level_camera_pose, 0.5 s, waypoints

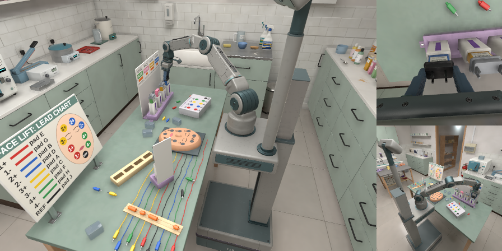R -167 659 1533, -16 99 5, -26 1 -97, 49. Base. Camera 831, -1 58 81, 100 1 0
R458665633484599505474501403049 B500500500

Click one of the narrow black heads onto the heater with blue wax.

R458666633484599505474501403060
